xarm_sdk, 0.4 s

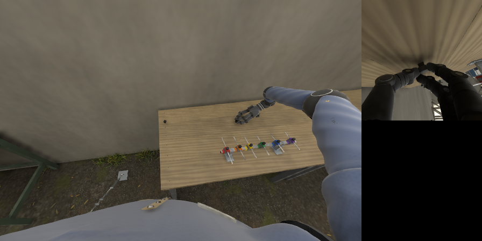R 874 -372 34, -26 72 -64, -96 -10 28, 1, tips 0 -15 175, 15 19 178, -15 -3 174. Base. Camera 136 5 829, 63 10 -77, 16 -99 -1
arm.set_servo_cartesian([874.5, -371.6, 34.1, 156.6, 45.4, -101.1])
arm.set_gripper_position(6)
arm.move_thumb(0.0, -15.4, 174.9)
arm.move_index(15.2, 19.0, 178.1)
arm.move_middle(-15.2, -2.9, 174.1)
base.move(0.0, 0.0, 0.0)

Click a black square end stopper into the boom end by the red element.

arm.set_servo_cartesian([838.6, -352.2, 71.5, 159.7, 40.9, -99.8])
arm.set_gripper_position(0)
arm.move_thumb(0.0, 2.6, 166.9)
arm.move_index(15.2, -4.0, 169.1)
arm.move_middle(-15.2, -11.9, 169.0)
base.move(0.1, 0.0, 0.0)
